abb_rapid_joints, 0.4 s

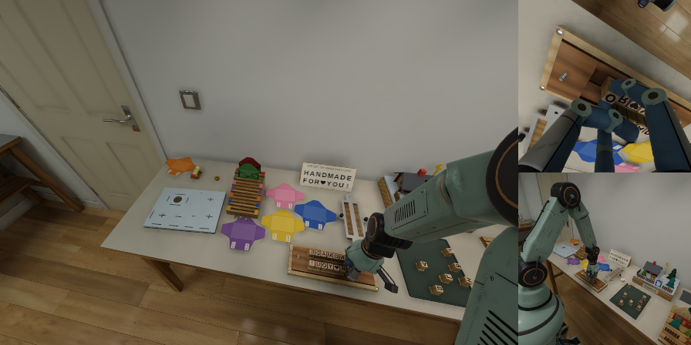R joints 4 23 131 0 17 -95, 344 -31 64, 1 -1 -100, 0 100 -1, 26, tips 0 29 102, 15 8 147, -15 8 148. Torso joints 283. Base. Head 11 44. Camera 52 225 737, 70 14 -70, 19 -98 0
MoveAbsJ [4.5,23.1,131.5,0.4,17.3,-94.7], vmax, fine, tool0;
g_MoveTo 25.9;
Set_thumb [0.0,28.7,101.9];
Set_index [15.0,8.0,147.3];
Set_middle [-15.0,8.4,147.9];
Set_torso [282.6];
Set_base [0.0,0.0,0.0];
Set_head [10.9,44.5];

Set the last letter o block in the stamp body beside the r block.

MoveAbsJ [4.2,24.4,131.5,0.3,15.9,-94.5], vmax, fine, tool0;
g_MoveTo 10.8;
Set_thumb [0.0,28.8,101.8];
Set_index [8.7,7.3,144.9];
Set_middle [-8.0,7.7,145.6];
Set_base [-0.2,-0.1,0.0];
